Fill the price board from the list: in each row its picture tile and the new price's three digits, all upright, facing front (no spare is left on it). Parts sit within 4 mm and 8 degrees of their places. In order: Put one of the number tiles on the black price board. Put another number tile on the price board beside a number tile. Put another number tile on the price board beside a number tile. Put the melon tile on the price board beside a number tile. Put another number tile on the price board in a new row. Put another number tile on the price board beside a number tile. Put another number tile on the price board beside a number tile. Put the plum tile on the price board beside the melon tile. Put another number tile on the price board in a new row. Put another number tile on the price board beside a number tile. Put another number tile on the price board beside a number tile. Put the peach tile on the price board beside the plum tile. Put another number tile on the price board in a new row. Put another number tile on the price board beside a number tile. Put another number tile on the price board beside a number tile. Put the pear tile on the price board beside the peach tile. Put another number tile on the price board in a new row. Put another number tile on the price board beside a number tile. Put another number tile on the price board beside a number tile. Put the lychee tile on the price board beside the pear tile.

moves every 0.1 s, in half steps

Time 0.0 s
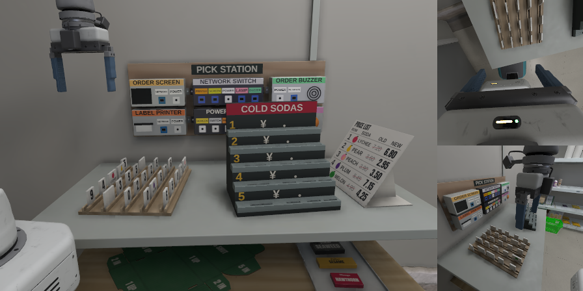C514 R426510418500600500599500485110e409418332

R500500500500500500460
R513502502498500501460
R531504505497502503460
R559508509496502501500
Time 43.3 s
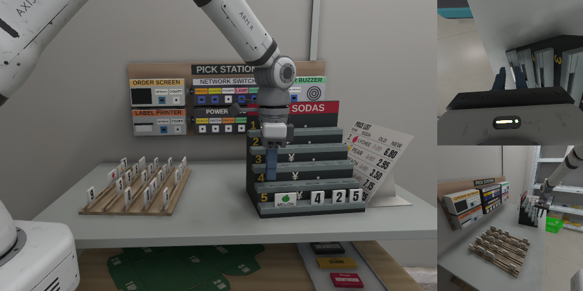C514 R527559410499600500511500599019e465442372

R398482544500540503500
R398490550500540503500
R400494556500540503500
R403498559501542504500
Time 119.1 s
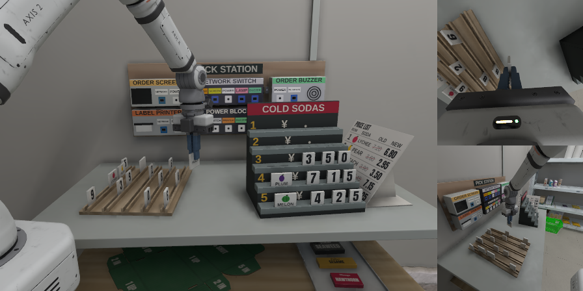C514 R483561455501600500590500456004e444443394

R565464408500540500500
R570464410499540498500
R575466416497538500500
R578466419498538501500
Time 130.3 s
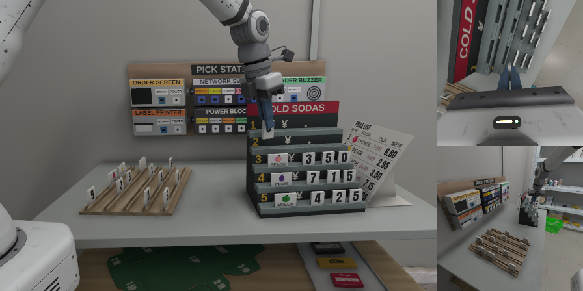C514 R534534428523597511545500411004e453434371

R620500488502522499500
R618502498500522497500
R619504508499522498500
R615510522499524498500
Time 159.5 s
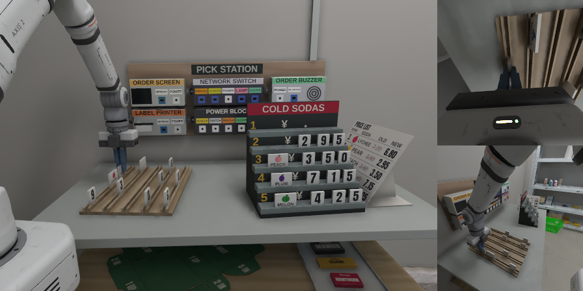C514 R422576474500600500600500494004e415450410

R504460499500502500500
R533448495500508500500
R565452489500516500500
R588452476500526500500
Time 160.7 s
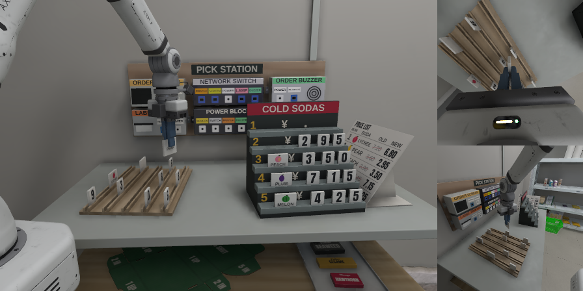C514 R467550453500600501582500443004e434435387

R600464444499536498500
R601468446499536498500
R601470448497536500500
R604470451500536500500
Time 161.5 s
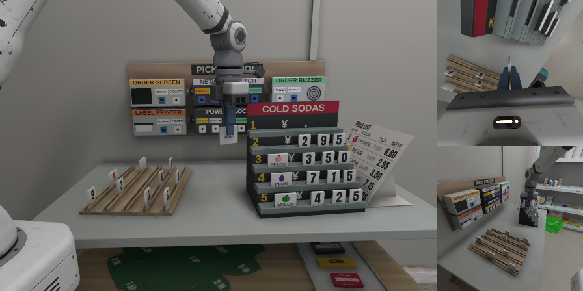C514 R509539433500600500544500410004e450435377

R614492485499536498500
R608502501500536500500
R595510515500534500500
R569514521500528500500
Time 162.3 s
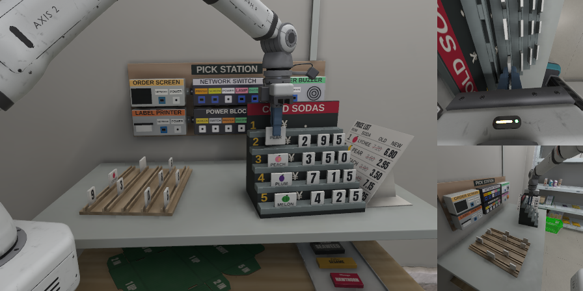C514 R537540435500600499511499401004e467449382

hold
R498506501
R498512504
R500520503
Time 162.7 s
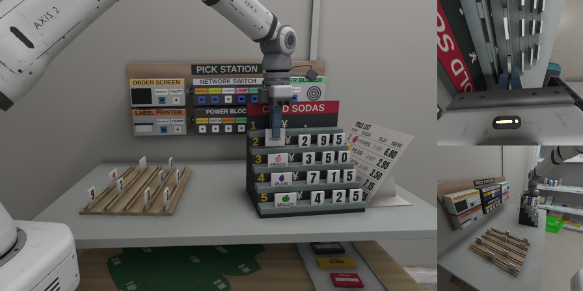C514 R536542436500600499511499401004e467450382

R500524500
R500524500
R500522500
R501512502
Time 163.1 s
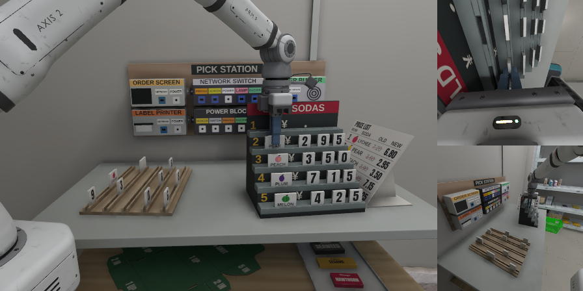C514 R536546435500600499511499401004e468451383

hold
hold
hold
hold
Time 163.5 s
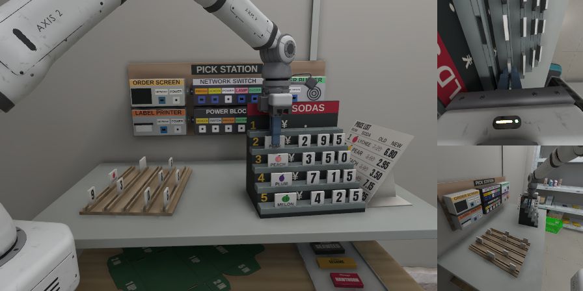C514 R536546435500600499511499401004e468451383

R500502500500502500515
hold
hold
hold
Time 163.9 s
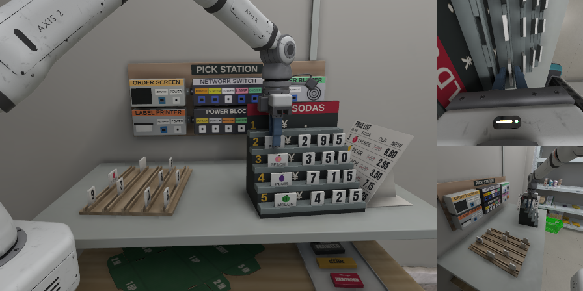C514 R536547436500600499510499400019e468451384

R500494500
R500476500
R497458500500498500500
R480452496502490499500
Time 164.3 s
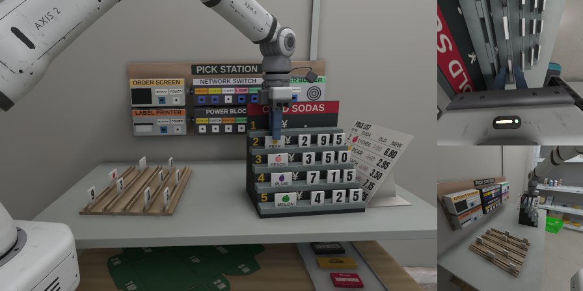C514 R536541436500600499511499401019e467450383

R460460490502482496500
R438470488502472493500
R425476484502464493500
R419486483502460493500
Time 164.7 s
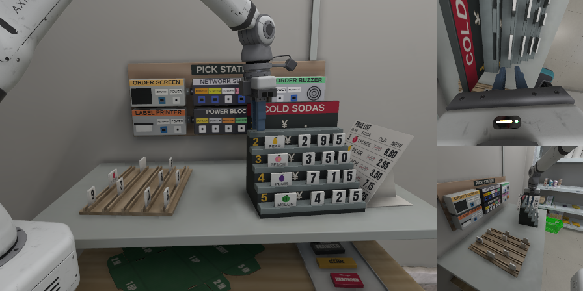C514 R523535433505600502531500405019e457440378

R419492483503460492500
R417498485503462492500
R417498485503462492500
R415502485505460493500
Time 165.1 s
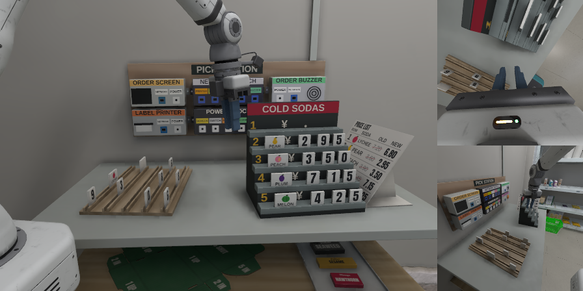C514 R506535430510599506556499417019e445431371

R416504486506460495500
R416506486506460495500
R417506485506460495500
R415506485506460495500
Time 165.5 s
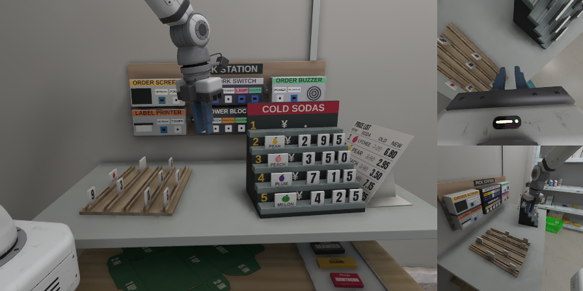C514 R489536427512598514577500436019e434424364

R416506486507462496500
R416506486507462496500
R416504486507460496500
R415504485509460498500
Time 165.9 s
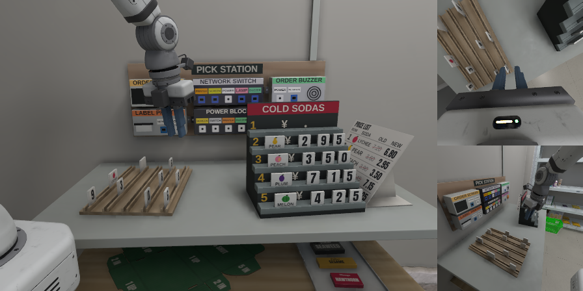C514 R472537425510597522592499460019e424421356

R417502488509460498500
R427502490509460498500
R440500492510462499500
R455500494508468501500
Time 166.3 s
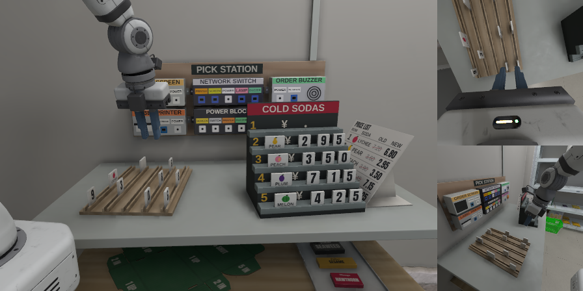C514 R458538423505595530599500486019e418419349

R470498497506476500500
R483498499503486500500
hold
hold
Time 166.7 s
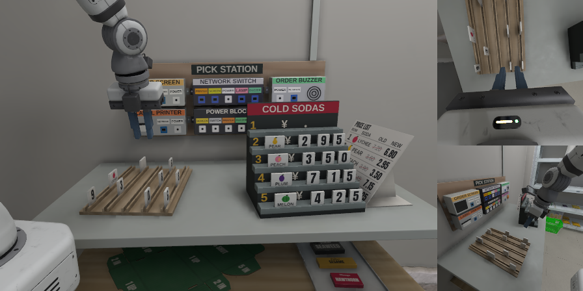C514 R455537422502595532600500495019e416418346

hold
R502502499
R502508499e501508502
R500522500e501522502
R500538500e501536502
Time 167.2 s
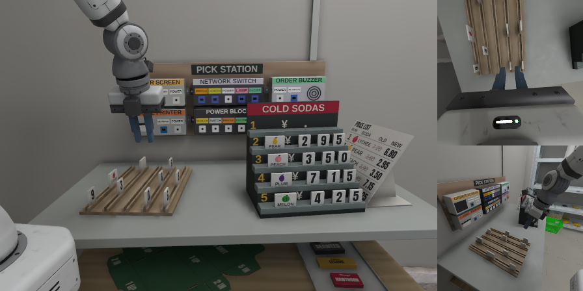C514 R455541422502595532600500494019e416420347

R500550500e504544505
R500552500e504546507
R500548500e503544503
R500542500e500544500
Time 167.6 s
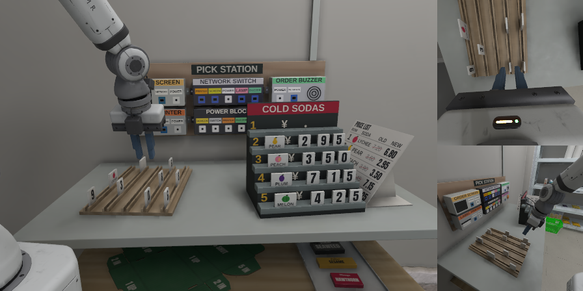C514 R455551422502595532600500494019e417429348

R500542500e500544500
R500542500e500544500
R500544500e501544502
R500542500e500544500
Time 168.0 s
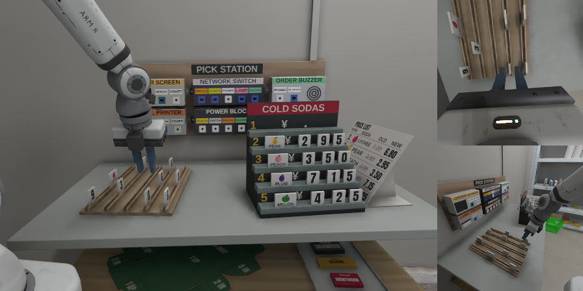C514 R455560422502595532600500494019e417438348

R500540500e499544498
R500530500e495542491
R500516500e495530491
hold
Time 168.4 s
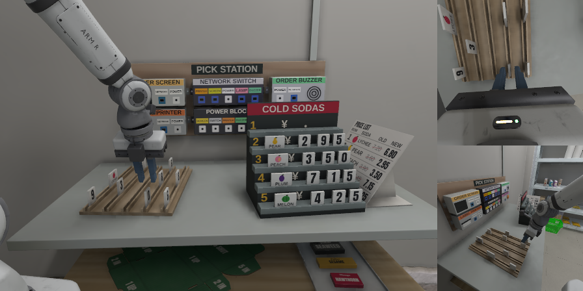C514 R455565422502595532600500494019e416446347

R500500500
hold
hold
hold
R499528498
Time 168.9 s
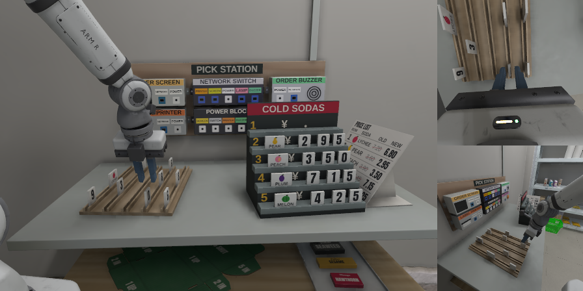C514 R455565422502595532600500494019e416446347

R496552498499500498500
R496554498
R497536500
R499520498
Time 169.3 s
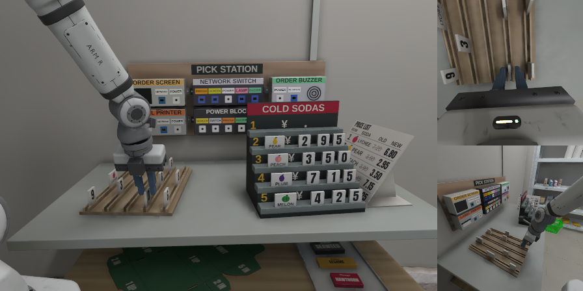C514 R454574422503595531600499494019e420447353

R501510502
R500504500
hold
hold
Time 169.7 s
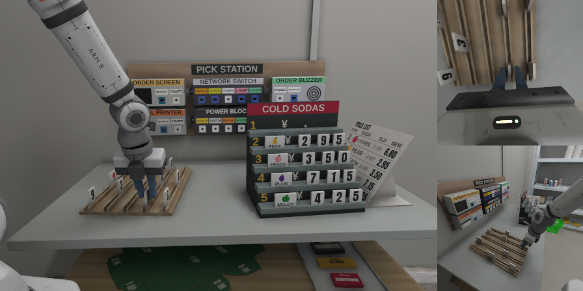C514 R454575422503595531600499494019e421447354

R500500500500500500481
hold
hold
hold
hold
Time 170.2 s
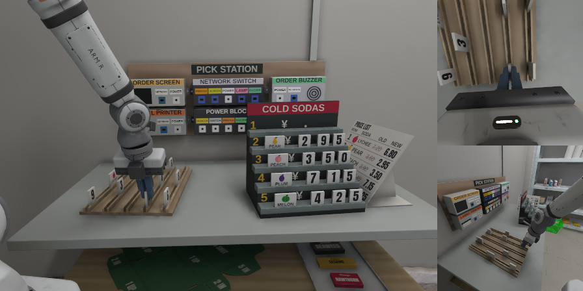C514 R454575422503595531600499494005e421447354

hold
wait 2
R500496500
R500488500e500490500
R500476500e500476500
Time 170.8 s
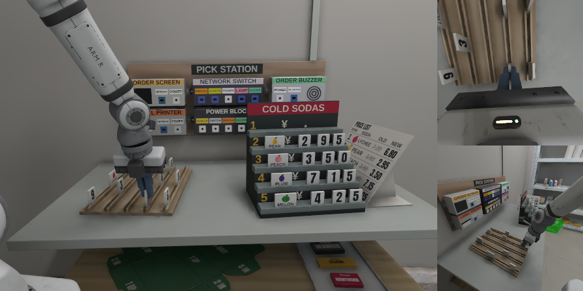C514 R454574422503595531600499494004e421447354

R501464502e503464503
R500454500e499456498
R500444500e496452493
R500446500e496452493
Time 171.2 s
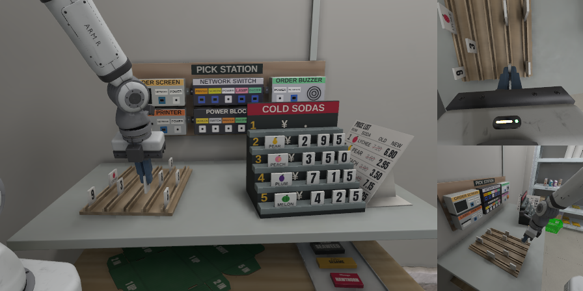C514 R454564422503595531600499494004e420438353

R500452500e499456498
R500456500e500456500
R500456500e500456500
R500454500e500456500
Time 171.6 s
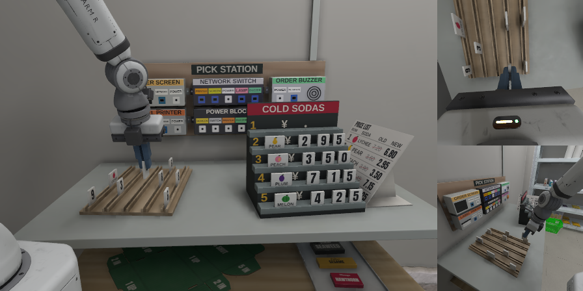C514 R454555422503595531600499494004e420429353

R500454500e500456500
R500454500e500454500
R500456500e501454502
R500456500e501454502
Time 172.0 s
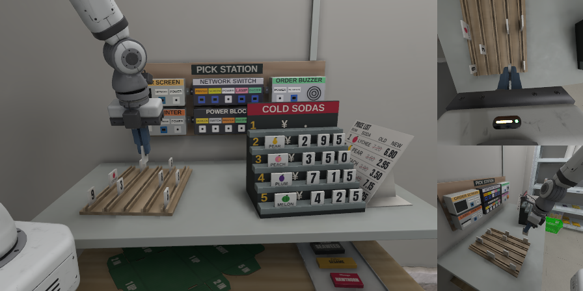C514 R454545422503595531600499494004e420420353

R500456500e500454500
R500456500e500456500
R500458500e501456502
R500456500e500456500
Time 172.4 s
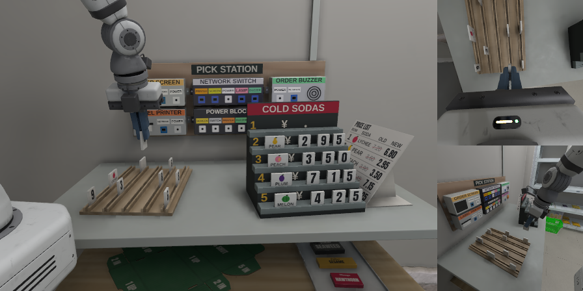C514 R454537422503595531600499494004e420411353

R500458500e501456502
R500464500e504458507
R500478500e506468510
hold
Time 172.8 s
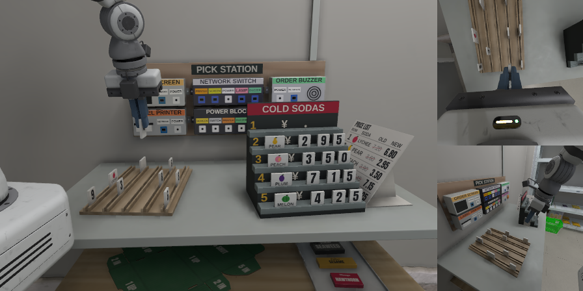C514 R454531422503595531600499494004e421403354

hold
hold
hold
hold
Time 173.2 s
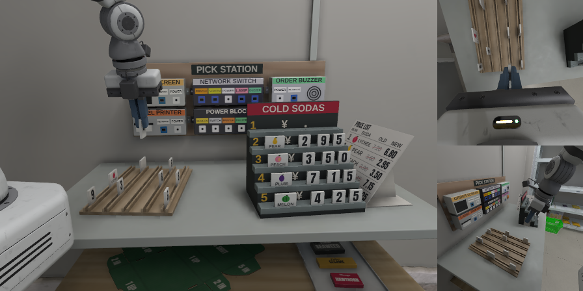C514 R454531422503595531600499494004e421403354

R504498502500502500500
R522498504500508500500
R546498510500516500500
R575498516500526500500
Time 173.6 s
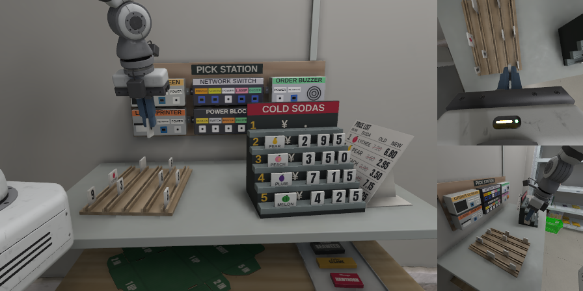C514 R460530423505595531599499487004e423403356

R598498520500532500500
R613496523500536500500
R619494523500538500500
R619494523500536500500
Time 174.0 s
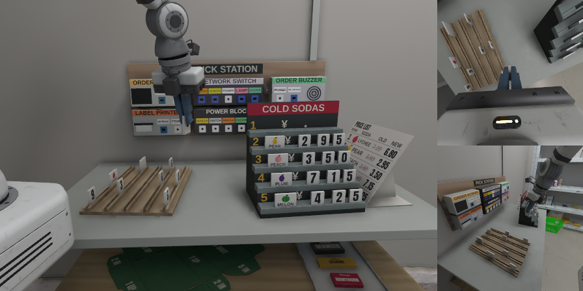C514 R483530428512595529593500463004e432406362

R619494523500536497500
R619492523500536497500
R618492522502536499500
R618492522500536500500
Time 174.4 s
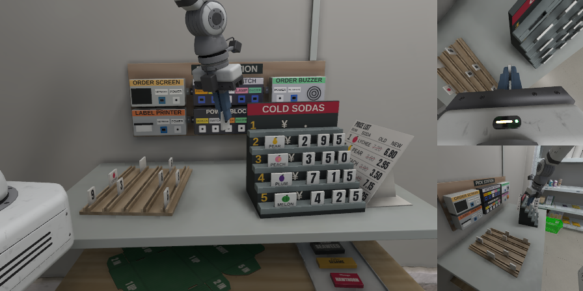C514 R507528432519595526581500441004e443411368

R618494522500536500500
R618492522499536498500
R618492522500536497500
R616492523502536499500
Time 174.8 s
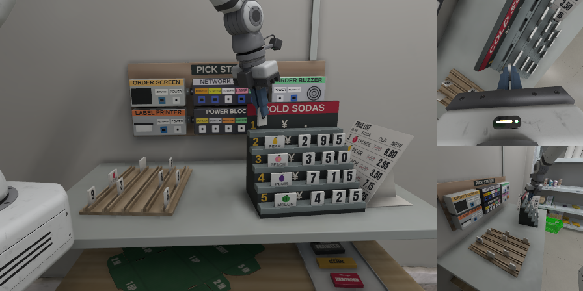C514 R531527436525595519563499423004e455419375

R616496523500536500500
R616496523500536500500
R617496525500536497500
R616498526500536497500
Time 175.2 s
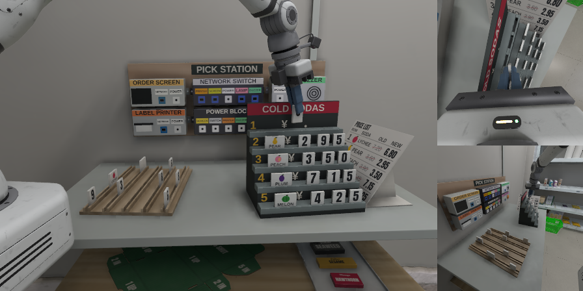C514 R555526441529595513542499409004e468432382

R612502527502536499500
R606506529500536500500
R596508527502534499500
R571512526500528497500
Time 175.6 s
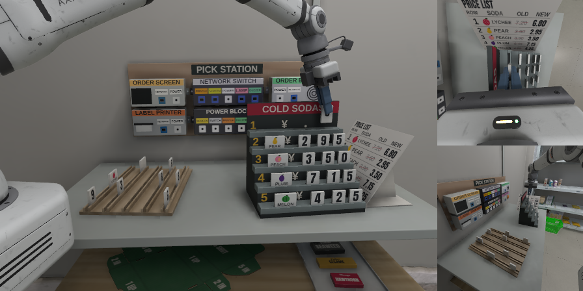C514 R576528446531595505518500402004e481454389

R544510520500522497500
R519504513502512499500
R507500505
hold
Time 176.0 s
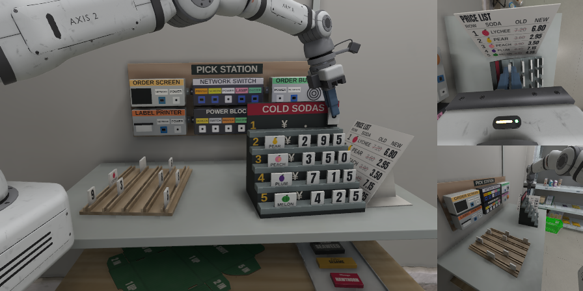C514 R580529448531595503510500401004e486466393

hold
hold
R500502497
R500506494
R502510496
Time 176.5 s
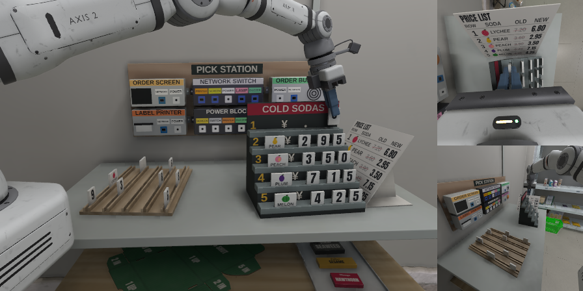C514 R580530448531595503511500401004e486466392

R502510499
R500516500
R500520500
R499522498
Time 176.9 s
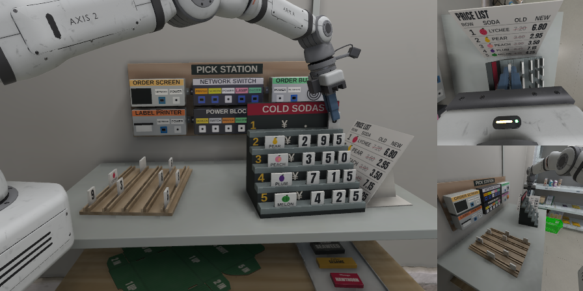C514 R580533448531595503511500401004e486466392

R500520500
hold
R500504500
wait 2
R500500500500502500515
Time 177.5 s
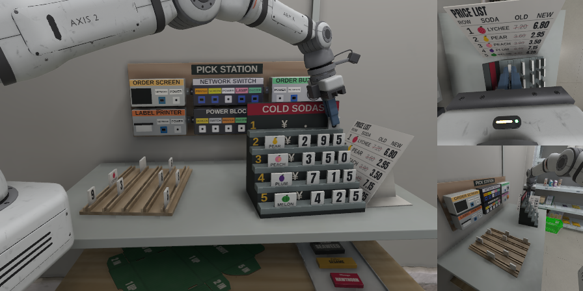C514 R580536448531595503511500401004e486467393

hold
hold
hold
hold
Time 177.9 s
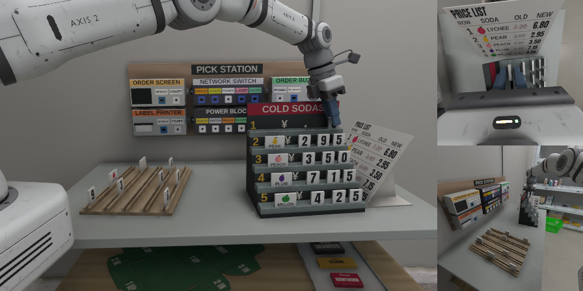C514 R580536448532595503510500400019e486467393

hold
R499488498
R499466498
R495446497500496500500
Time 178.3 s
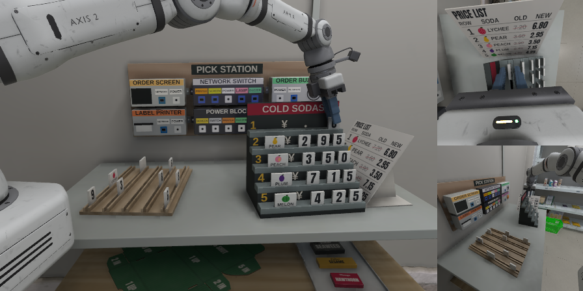C514 R580533448531595503510500400019e486466393

R485434495498488501500
R463440488500480503500
R436454479500472503500
R411474472500468503500
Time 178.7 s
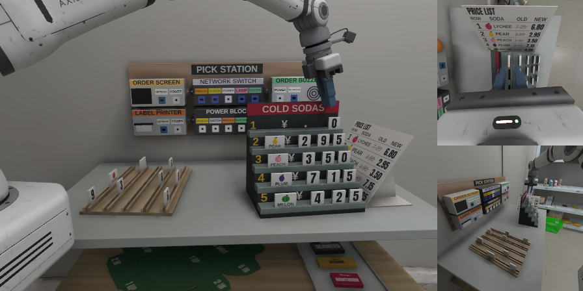C514 R573522446530595507522500403019e480451388

R397494471498468504500
R393514472498468504500
R391526473497468505500
R391532473497466505500
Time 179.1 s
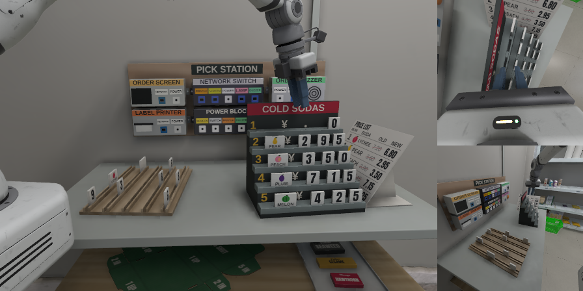C514 R551523440526596512544500410019e467432381

R391538476497466505500
R392542480498468504500
R395544483498468504500
R396546488495466504500
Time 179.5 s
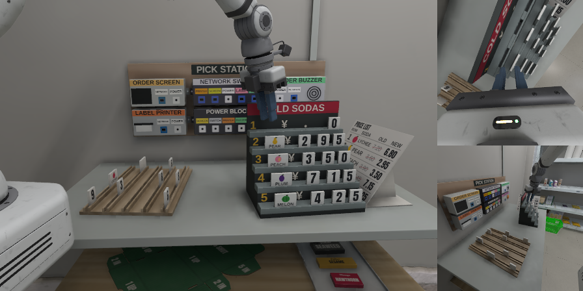C514 R530531436520597516564500423019e458423378

R396548490495466504500
R397552495495468504500
R397552500497468503500
R398554505497466503500
